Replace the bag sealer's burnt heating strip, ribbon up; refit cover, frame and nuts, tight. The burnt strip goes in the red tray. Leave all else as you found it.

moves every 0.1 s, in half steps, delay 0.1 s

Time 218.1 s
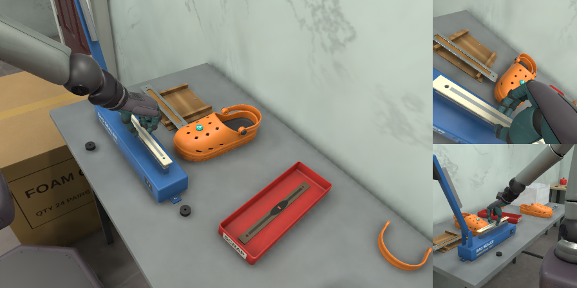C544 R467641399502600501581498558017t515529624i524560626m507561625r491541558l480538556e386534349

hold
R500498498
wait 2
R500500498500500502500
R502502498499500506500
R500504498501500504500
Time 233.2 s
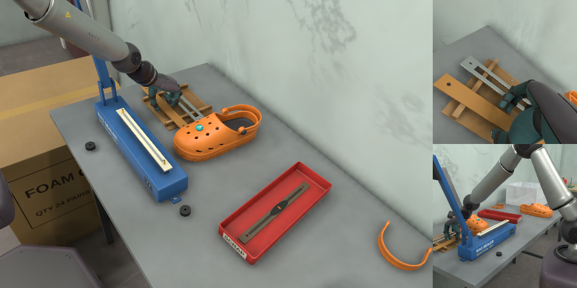C544 R474661451501600501578499562035t515522624i524571626m507572626r491540565l479539560e409548386

Rt500504500i500494500m500494500
Rt500504500i500494500m500495500
Rt500504500i500494500m500494500
Rt500501500i500499500m500499500
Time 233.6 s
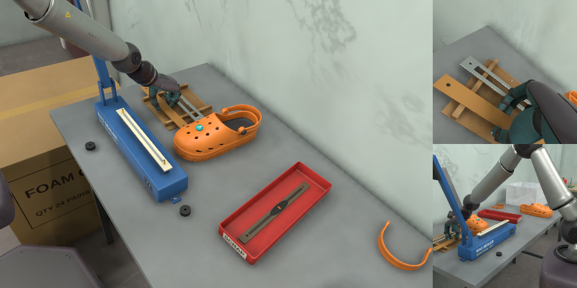C544 R474661451501600501578499562026t515525625i524565626m507566626r491540565l479539560e409548386

Rt500509498i499496498m499497498l500500499
Rt501517495i499493497m499494496r500500497l501500497
Rt502521494i498490497m499491496
Rr500500497l501501497
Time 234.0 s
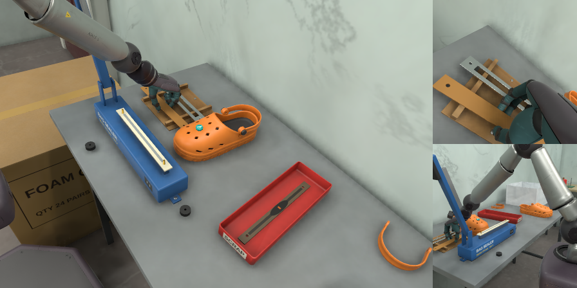C544 R474661451501600501578499562023t515526624i524564625m506565625r491540564l479539558e409548386

Ri498489497m500490497r500500497l501500497
Rl500500498
Rt502520494r500500497l500500498
hold
Ri499490497r499501497l500501498
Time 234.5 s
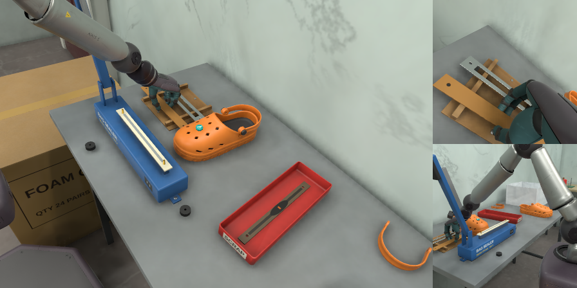C544 R474661451501600501578499562023t515526624i523564625m506564625r491540560l479540554e409548386

Rl501499502
hold
hold
Rl501499502
Rl502499502
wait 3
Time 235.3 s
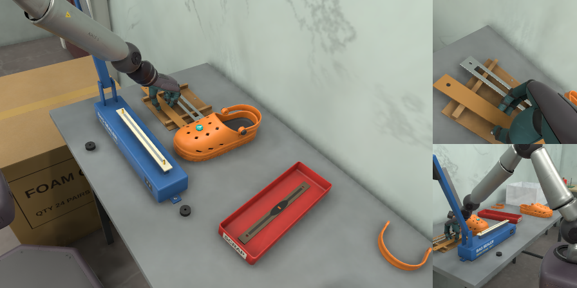C544 R474661451501600501578499562023t515526624i524564625m506564625r490540558l480538557e409548386

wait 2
R500480498
R500456498
R500424498
R499404494
R497394481
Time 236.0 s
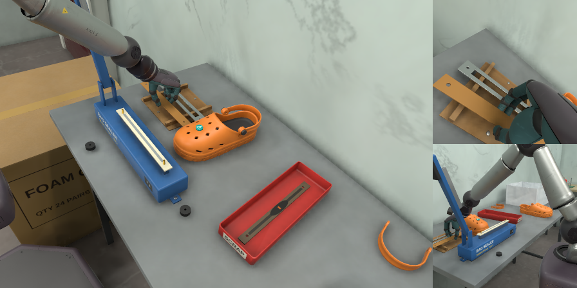C544 R474656451501600501579498562023t515526624i524564625m506564625r490540558l480538557e407546383

R494398461
R490422425
R485452394
R481478371500502500500
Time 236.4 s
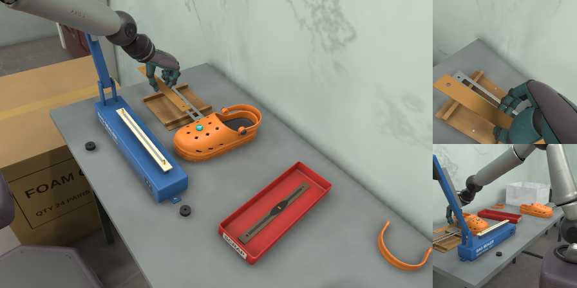C544 R474639446502600501578498562023t515526624i524564625m506564625r490540558l480538557e402540371

R480490365
R480496363
R480498363498502502500
R482498363497502504500
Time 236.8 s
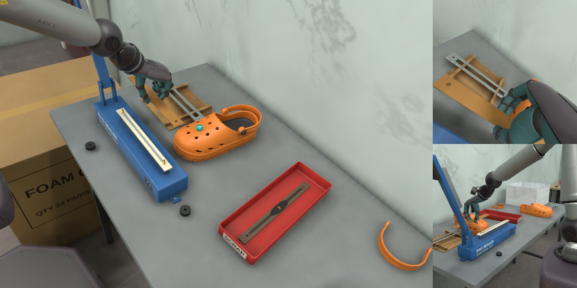C544 R470636424502600501579498561023t515526624i524564625m506564625r490540558l480538557e394535357

R481500369
R486512398
R491526434500500498500
R495526467
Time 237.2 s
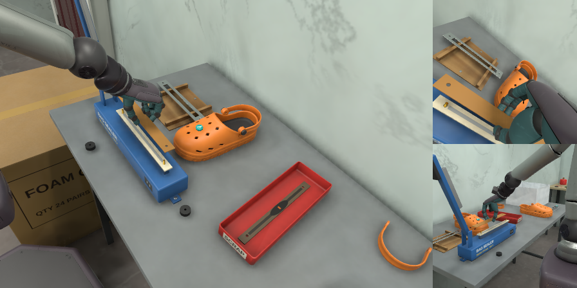C544 R467636402500600501580499560023t515526624i524564625m506564625r490540558l480538557e384533349

hold
hold
hold
hold
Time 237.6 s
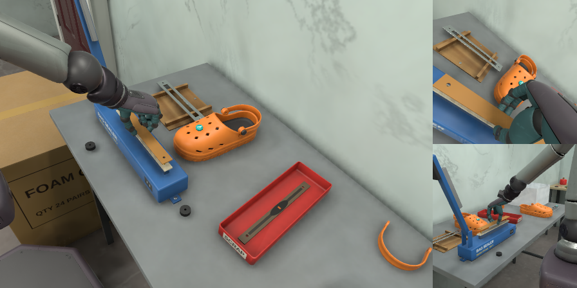C544 R467640398501600501580499561023t515526624i524564625m506564625r490540558l480538557e384533349

hold
hold
R500498502
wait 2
R498500500
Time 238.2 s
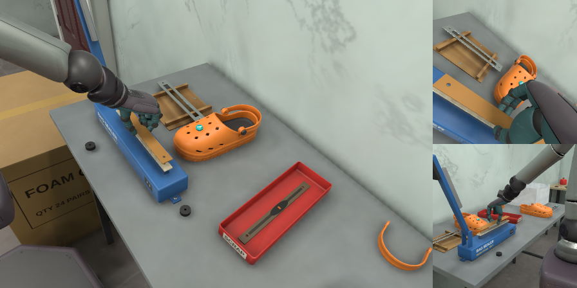C544 R467640399501600501580499561023t515526624i524564625m506564625r490540558l480538557e384533349

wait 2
R500504500498500502500
R502508502496502501500
R502510502496502499500
R500508500499500496500
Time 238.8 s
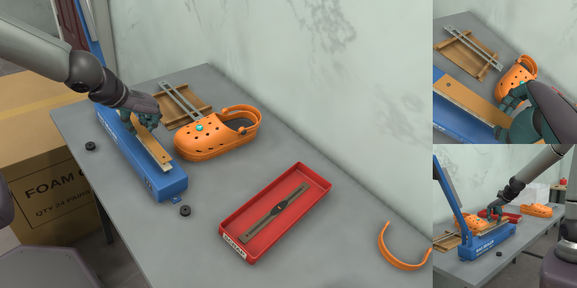C544 R467641399501600500580500560023t515526624i524564625m506564625r490540558l480538557e385533349

R498508498501500496500
R498510498
hold
hold
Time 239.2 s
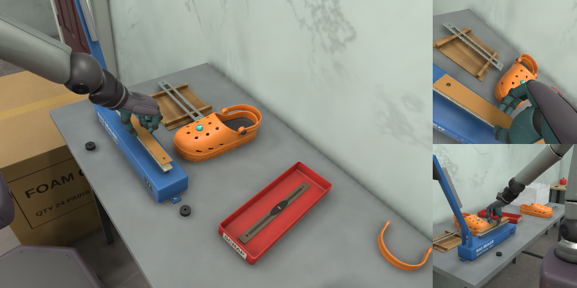C544 R467642399502600499580499560023t515526624i524564625m506564625r490540558l480538557e386534349

hold
R498500500
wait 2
R500504498
R500510498
R498514498
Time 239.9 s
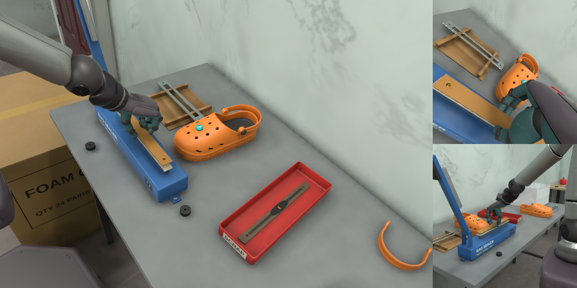C544 R467643399502600499580499560023t515526624i524564625m506564625r490540558l480538557e387534349

R498514498
hold
hold
hold
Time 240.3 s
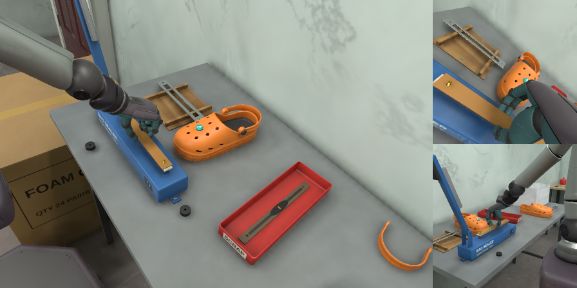C544 R467645399502600499580499560023t515526624i524564625m506564625r490540558l480538557e389534349

Rt501515496i499492498m500493498l500499501
Rt500505499i500497499m500497499
Rt500499500i500501500m500501500l500501500
Rt500497500i500503500m500503500l500501499
Rt500496500i500505500m500505500
Rt500490500i500512500m500513500r500499503l500501501
Rt500493500i500510500m500510500r500499506l500501502
Rt500496500i500506500l500501503
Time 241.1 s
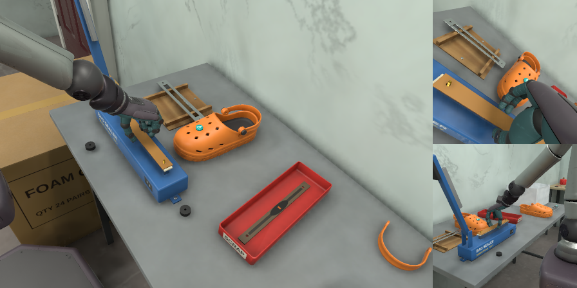C544 R467645399502600499580499560031t515522624i524569625m507569626r490541557l479538556e389534349

Rm500501500l500500501
Rr500500502l500500501
R500496500r500500502
R501482504r500500502
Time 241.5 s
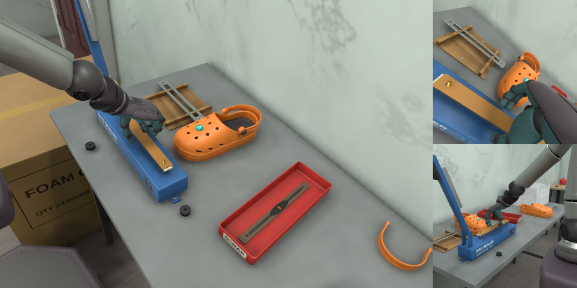C544 R467645399502600499580499560046t515516624i524577626m507577626r490540564l478538559e389534349

R504468515
R513462545r500501501
R523466579
R533478607502500500500
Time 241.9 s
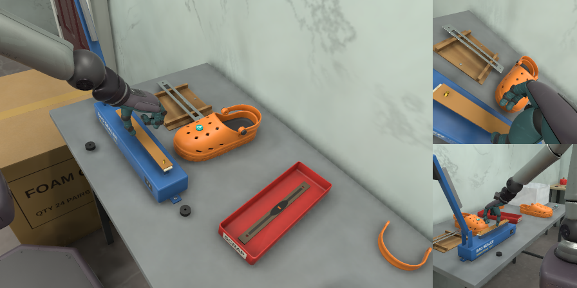C544 R468641403502600499580499560046t515516624i524577626m507577626r490540565l478539559e387534350

R539490620
R538498624502500500500
R540500626
R538498624502500500500
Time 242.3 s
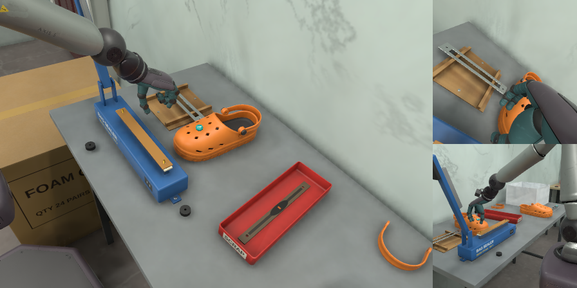C544 R475639423502600500580499560046t515516624i524577626m507577626r490540566l478539559e395536359

R538500624
R537506622
R535520617e552546580
R532546603e552552580
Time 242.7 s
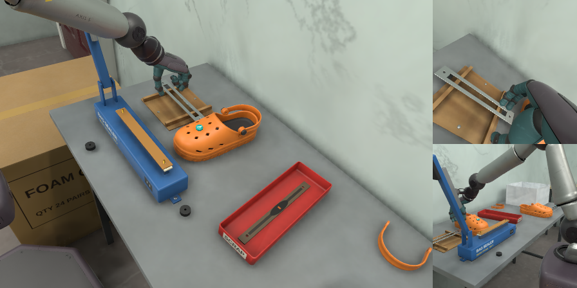C544 R481640445501600500580499560046t515516624i524577626m507577626r490540566l478539559e404541372

R527570583502500500500e548556577
R519574558e538548565
R510562536
R505536517502500498500
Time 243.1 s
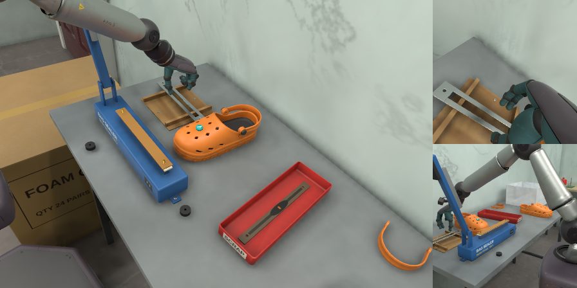C544 R486650459501600500580499560046t515516624i524577626m507577626r490540566l478539559e413550385

hold
R500504500
hold
hold
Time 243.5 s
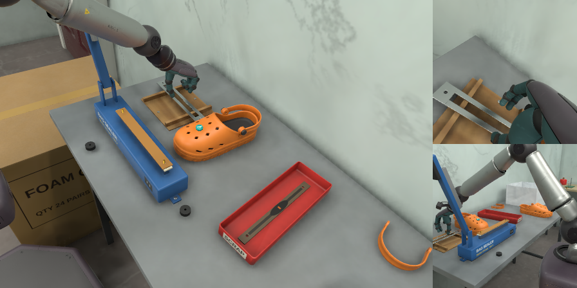C544 R486654460502600501580498560046t515516624i524577626m507577626r490540566l478539559e414552389

hold
hold
hold
R501496496
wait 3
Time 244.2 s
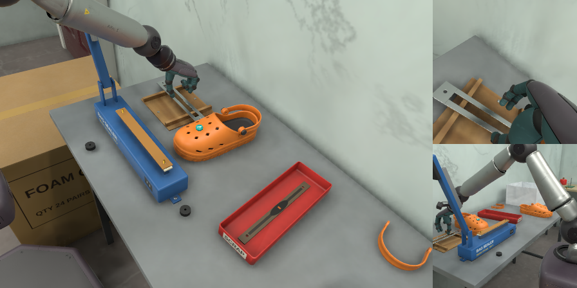C544 R486654460502600501580498560046t515516624i524577626m507577626r490540566l478539559e414552388

R498514498
R500528498
R500542498
R500540498
R498528498
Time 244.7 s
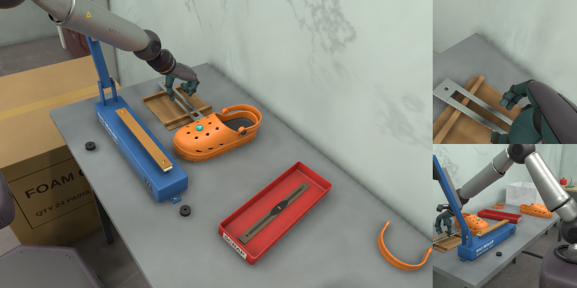C544 R486658460502600501580498560046t515516624i524577626m507577626r490540566l478539559e415554390

hold
hold
hold
Rt500505500i500495500m500494500
hold
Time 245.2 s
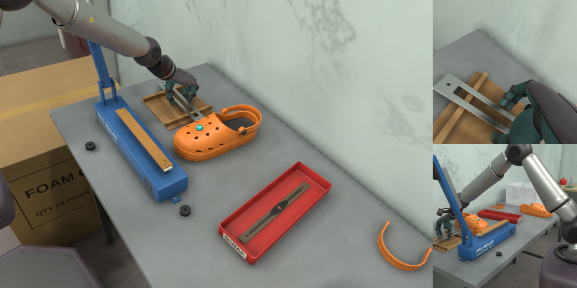C544 R486661460502600501580498560046t515516624i524577626m507577626r490540566l478539559e416555392

Rt500505500i500495500m500494500
Rt500504500i500494500m500494500
Rt500504500i500494500m500494500
Rt500500499i500499500m500498500
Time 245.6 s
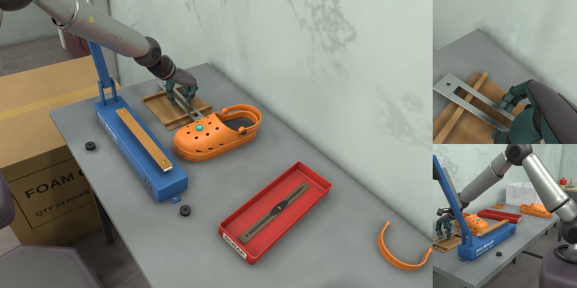C544 R486661460502600501580498560035t515521624i524571626m507571626r490540566l478539559e416555392

Rt501508498i499497499m499497498r500500499l501501499
Rt501517496i499494498m499494497r500500497l501501498
Rt502522495i499491497m499491496l501501497
Rr500500497
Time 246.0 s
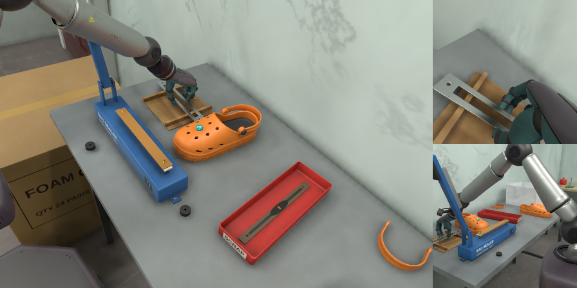C544 R486661460502600501580498560032t515522624i524569625m506569625r490540565l479539558e416555392

Ri499490498m500490497r500500497l501500498
Rl500500498
Rt501520495r500500497l500500498
hold
Rr500501497l500501498
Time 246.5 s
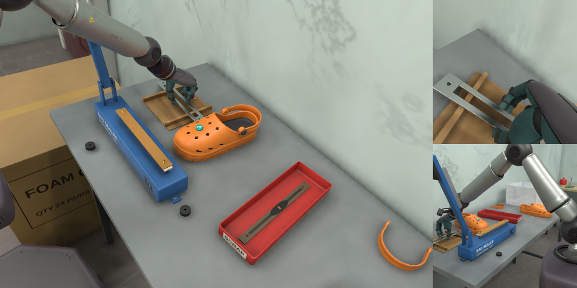C544 R486661460502600501580498560031t515523624i524569625m506569625r490540561l479540555e416555392

Rl501499502
Rl501499502
hold
Rl502499501
hold
Rl501499501
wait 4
R500480498
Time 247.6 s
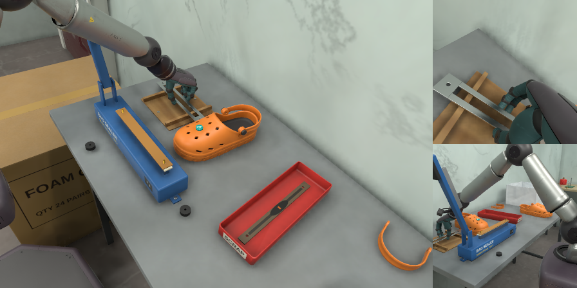C544 R486661460502600501580498560031t515523624i524568625m507569626r490541558l480538556e416555392

R500456498
R500424498
R499400496
R493392483
